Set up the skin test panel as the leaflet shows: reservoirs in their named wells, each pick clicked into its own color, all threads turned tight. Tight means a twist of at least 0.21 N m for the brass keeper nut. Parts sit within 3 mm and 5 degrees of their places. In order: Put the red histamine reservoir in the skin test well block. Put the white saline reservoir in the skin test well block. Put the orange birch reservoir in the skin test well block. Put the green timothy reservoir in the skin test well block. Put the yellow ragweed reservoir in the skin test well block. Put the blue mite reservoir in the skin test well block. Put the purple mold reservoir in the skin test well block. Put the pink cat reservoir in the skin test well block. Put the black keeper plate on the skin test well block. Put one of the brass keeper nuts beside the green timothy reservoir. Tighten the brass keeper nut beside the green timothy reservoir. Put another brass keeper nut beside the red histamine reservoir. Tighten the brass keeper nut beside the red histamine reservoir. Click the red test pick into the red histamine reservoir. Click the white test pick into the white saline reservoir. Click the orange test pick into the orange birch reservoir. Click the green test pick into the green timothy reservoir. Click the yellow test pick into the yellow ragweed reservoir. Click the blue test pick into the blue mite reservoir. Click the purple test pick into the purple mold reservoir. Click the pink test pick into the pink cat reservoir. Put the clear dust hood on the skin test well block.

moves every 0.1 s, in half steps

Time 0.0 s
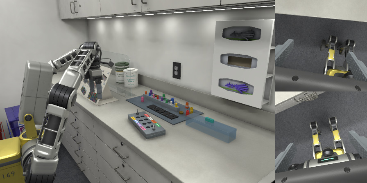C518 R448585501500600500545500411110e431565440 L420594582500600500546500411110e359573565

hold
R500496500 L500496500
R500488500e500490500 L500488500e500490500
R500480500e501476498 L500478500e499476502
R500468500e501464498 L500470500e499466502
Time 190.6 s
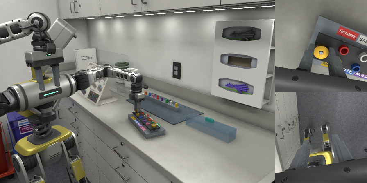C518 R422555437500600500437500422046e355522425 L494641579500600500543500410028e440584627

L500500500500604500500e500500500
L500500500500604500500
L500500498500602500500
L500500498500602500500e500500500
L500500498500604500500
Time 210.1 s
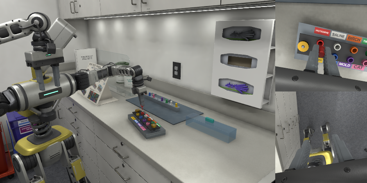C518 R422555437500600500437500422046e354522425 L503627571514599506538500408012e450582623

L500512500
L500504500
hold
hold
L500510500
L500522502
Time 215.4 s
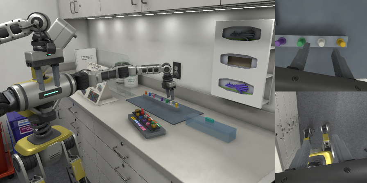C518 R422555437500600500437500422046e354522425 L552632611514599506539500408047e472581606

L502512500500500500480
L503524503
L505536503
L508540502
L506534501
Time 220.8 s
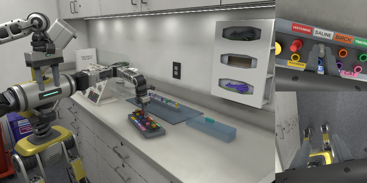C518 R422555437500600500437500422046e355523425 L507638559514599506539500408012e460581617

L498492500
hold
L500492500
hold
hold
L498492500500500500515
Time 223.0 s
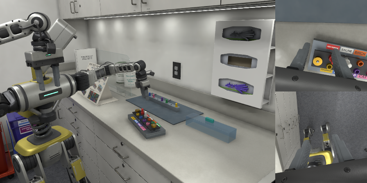C518 R422555437500600500437500422046e355523425 L508622587515599505539499408047e442581626

L505500612
L504500610502500498500e460504513
L504500610e468508507
L506500610500500498500e478504505
L506500610500500498500e483500504
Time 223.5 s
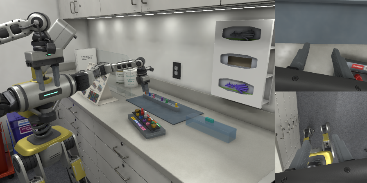C518 R422555437500600500437500422046e355523425 L510622617516599506539500408047e431582629

L504500610e491500502
L504500610502500498500
L503500612
L501500611502500498500
L498500608
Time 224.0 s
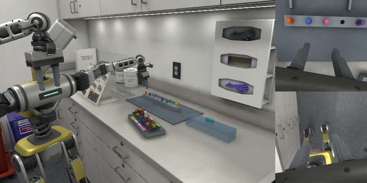C518 R422555437500600500437500422046e355523425 L510623651517598507538500408047e433581629

L493504605502500498500
L492512597503500497500
L495530569
L498546536
L501540515
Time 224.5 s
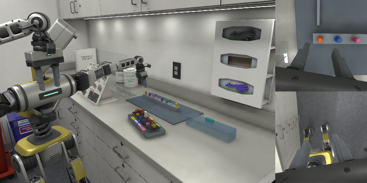C518 R422555437500600500437500422046e355523425 L508627672518598507538499408047e439582627

L501526504
L500512498
L500504498
hold
hold
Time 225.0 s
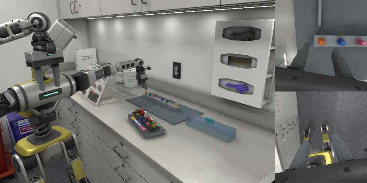C518 R422555437500600500437500422046e355523425 L508632673518598508538500408047e439583627

L506510501500500500480
L510524502
L512536503
L512538503
L507532504
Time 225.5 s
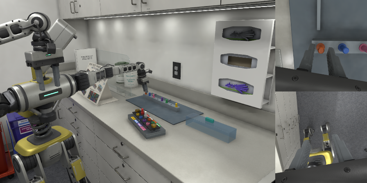C518 R422555437500600500437500422046e355523425 L511640673518598508538500408027e443585626

L503522503
L502510500
hold
L500500500
L500500500500500500474
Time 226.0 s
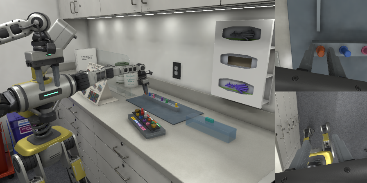C518 R422555437500600500437500422046e355523425 L511642674518598508538500408027e444586625

hold
hold
hold
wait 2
L500488500
L500472500
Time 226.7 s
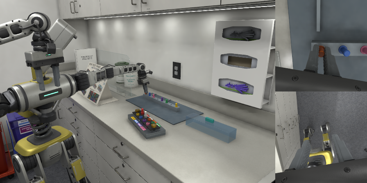C518 R422555437500600500437500422046e355523425 L512640674518598508538500408012e444586625

L500446500
L501422496
L507416479
L516424456
L526452430
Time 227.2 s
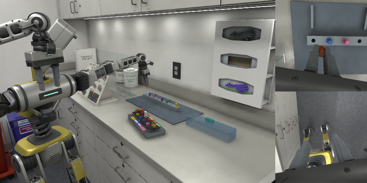C518 R422555437500600500437500422046e355523425 L514621667519598508538500408012e443580626

L535482409
L534498397
L528500394
L520500392
L515500391
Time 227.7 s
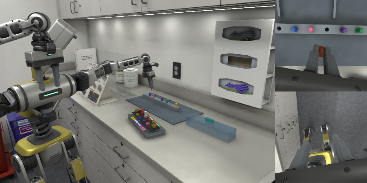C518 R422555437500600500437500422046e355523425 L521620639518598508539501408012e441580627

L506500391e502508500
L501500389
L494500390
L488502391
L486500392
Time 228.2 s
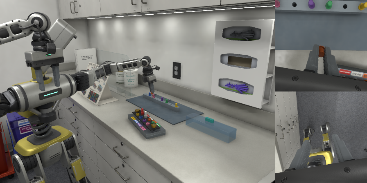C518 R422555437500600500437500422046e355523425 L520620609519598508539501408012e442580626

L486500392
L486500390
L486500392
L486500392
L487500393
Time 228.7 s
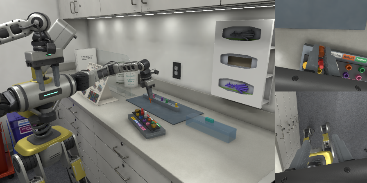C518 R422555437500600500437500422046e355523425 L516620579519598508538500408012e451580622

L487500393
L487502393
L487502396
L487506403
L491524430
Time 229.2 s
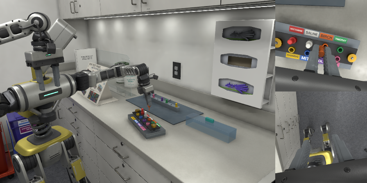C518 R422555437500600500437500422046e355523425 L513620553518598508539500408012e468581610

L495542460
L498538483
L499526496
L500512500
hold
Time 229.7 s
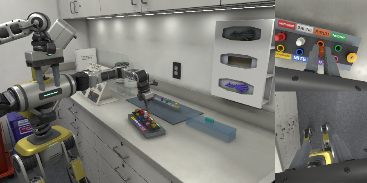C518 R422555437500600500437500422046e355523425 L512628548518598508538500408012e470582608

hold
L502510500
L502522500
L502532500
L502534500
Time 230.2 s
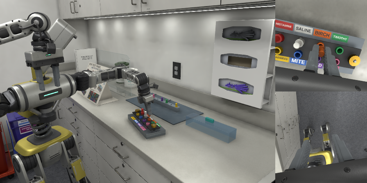C518 R422555437500600500437500422046e355523425 L512634548518598508538500408012e470582608

L500530500
L500522500
L500518502
L500518500
L502520500
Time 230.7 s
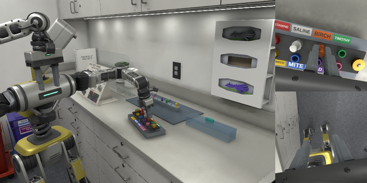C518 R422555437500600500437500422046e355523425 L513638548519598508539500408012e470583608

L502524502
L502524502
L502522502
L500514502
L500506502
L500498500
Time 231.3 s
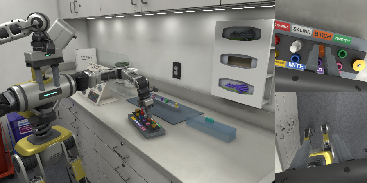C518 R422555437500600500437500422046e355523425 L513638548519598508538500408012e470583608

L498492500
L498492500
hold
hold
L498492500500500500515
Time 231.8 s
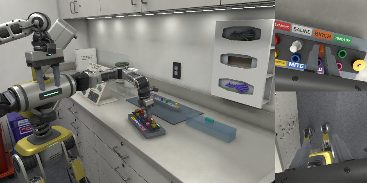C518 R422555437500600500437500422046e355523425 L513638548518598508538500408015e470583608

hold
hold
hold
hold
hold
L500488500
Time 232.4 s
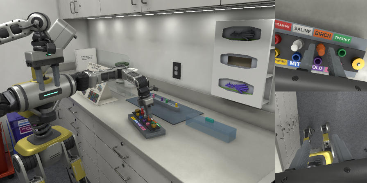C518 R422555437500600500437500422046e355523425 L512637548518598508538500408027e470583608

L502474500
L503450503
L505436513
L517446543
L532466575500500502500
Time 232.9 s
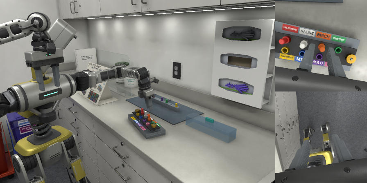C518 R422555437500600500437500422046e355523425 L514624552518598508538500408027e468581610

L541484591
L542496596500500502520
Re498500500 L540502595e470502522
L540500595500498502500
L542500594
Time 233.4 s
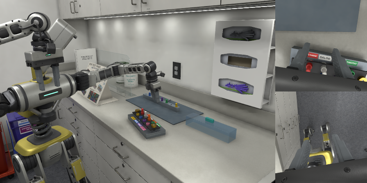C518 R422555437500600500437500422046e355523425 L525622578516598506539500408047e460581617

L542502596
L542500594500500500500
L542500596500500502500
L542500596
L540502593
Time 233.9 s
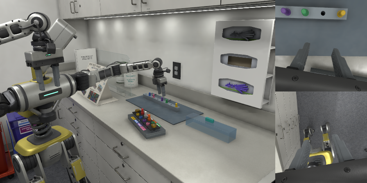C518 R422555437500600500437500422046e355523425 L537622604514599506539500408047e460580617

L540508587502500500500
L536518578
L523534550500500500500
L511544523
L505538507
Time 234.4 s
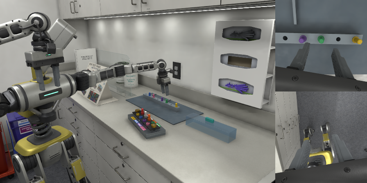C518 R422555437500600500437500422046e355523425 L544629621514599505539500408047e465581613

L502524500
L500512498
L500504498
hold
hold
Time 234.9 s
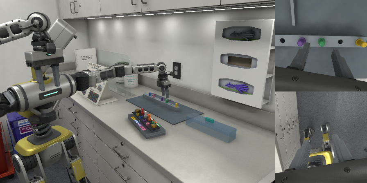C518 R422555437500600500437500422046e355523425 L544632621514599506539500408047e465581613

L504510499500500500480
L508524500
L508536502
L507540504
L505532503
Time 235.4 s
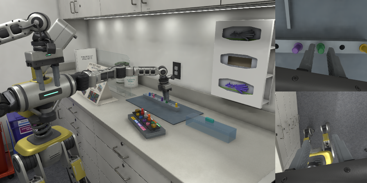C518 R422555437500600500437500422046e355523425 L546640622514599506539500408027e467582611

L502522500
L500512500
hold
hold
L500498500500500500474
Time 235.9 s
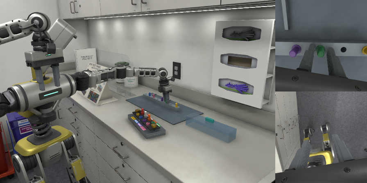C518 R422555437500600500437500422046e355523425 L546643622514599506539500408027e467582611

hold
hold
hold
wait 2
L500488500
L500472500
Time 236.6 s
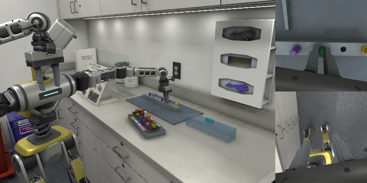C518 R422555437500600500437500422046e355523425 L546642622514599506539500408012e467582611

L500446500
L500424498
L494416480
L487424458
L477452431
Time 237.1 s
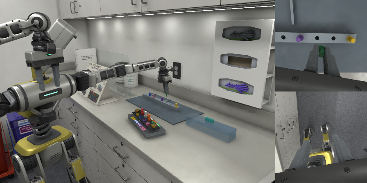C518 R422555437500600500437500422046e355523425 L545622617514599506539500408012e466581612

L467480409
L463496399
L464500397
L464502395
L464502395
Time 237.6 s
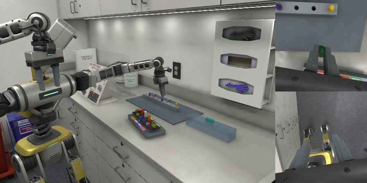C518 R422555437500600500437500422046e355523425 L537620594514599506539500408012e463580615

L464502395
L464502395
L466502396
L466502398
Re500500500 L466502398e535500465
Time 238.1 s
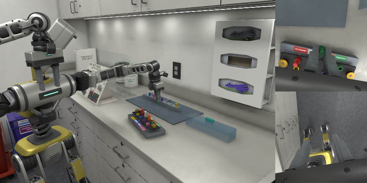C518 R422555437500600500437500422046e355523425 L527620565514599506539500408012e469581609

L466500398e538496459
L467500400e537498455
L467510410e535500455
L478524435
L488540462
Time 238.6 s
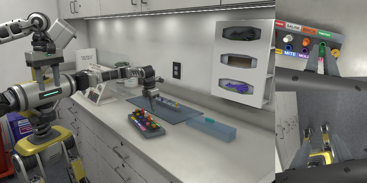C518 R422555437500600500437500422046e355523425 L518622538514599506539500408012e478581598

L495538485
L497526495
hold
hold
L502500500
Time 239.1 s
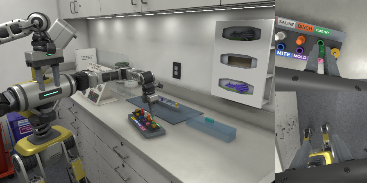C518 R422555437500600500437500422046e355523425 L517628536514599506539500408012e478582598

hold
L500502500
L500512502
L502522502
L502532500
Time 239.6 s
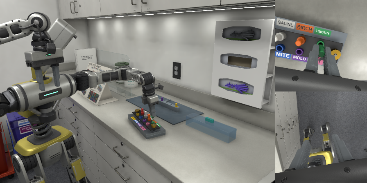C518 R422555437500600500437500422046e355523425 L517631536514599506539500408012e478583598

L500536500
L500532500
L500524502
L500518500
L500518500
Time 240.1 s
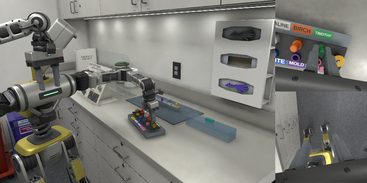C518 R422555437500600500437500422046e355523425 L517638536514599506539500408012e478584598

L500522500
L502526502
L502526502
L502524502
L502516502
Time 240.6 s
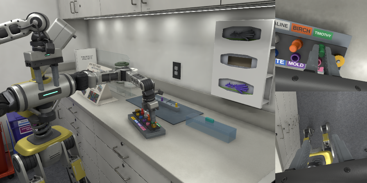C518 R421555437500600500437500422046e355523425 L517638536515599505539499408012e478584598

L500508502
L500500500
L500494500
L498492500
hold
hold
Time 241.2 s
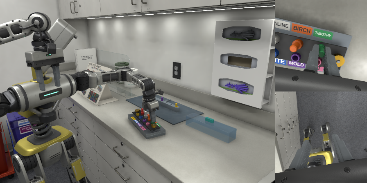C518 R422555437500600500437500422046e355523425 L517638536514599506539500408012e478584598

hold
L498494500500500500515
hold
hold
hold
hold
